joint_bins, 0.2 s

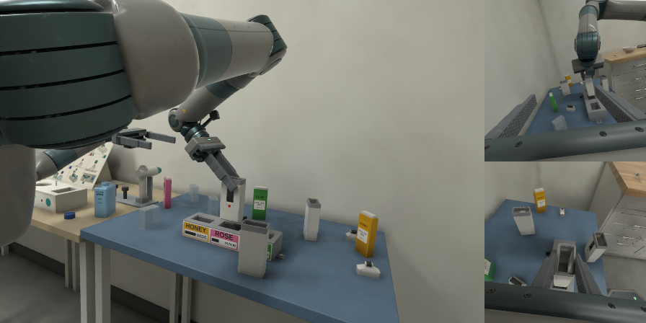R joints 111 8 -126 92 -79 105 166, 596 -196 956, -5 -74 -67, -100 7 0, 36. L joints 49 28 -17 75 116 -84 113, 703 148 1039, 3 -100 -8, -99 -2 -10, 128. Torso joints 646. Base. Camera -88 -473 1130, 92 35 -14, 37 -93 7

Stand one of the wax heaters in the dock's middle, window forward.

125 128 127 127 126 126 130 52 128 128 128 128 128 128 128 255 128 128 128 128
